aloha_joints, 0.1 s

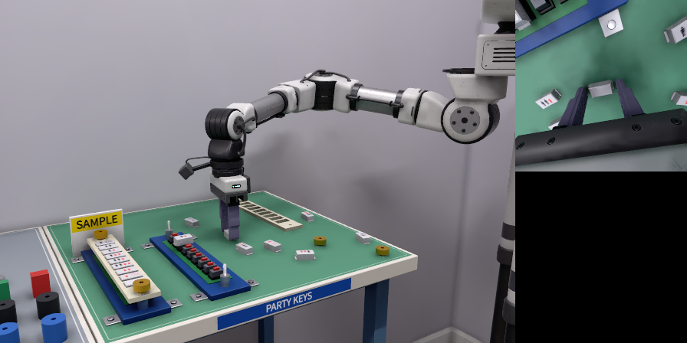R joints 11 99 -98 92 -80 82 35, 687 310 839, -3 0 -100, 71 -70 -2, 45. Torso joints 580. Base. Camera 239 1177 1186, 39 -89 -22, -92 -40 -1
[0.196, 1.725, -1.717, 1.614, -1.394, 1.423, 0.603, 0.41, 0.580, 0.000, 0.000, 0.000]

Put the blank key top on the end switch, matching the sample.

[0.196, 1.724, -1.717, 1.613, -1.395, 1.422, 0.602, 0.34, 0.580, 0.000, 0.000, 0.000]
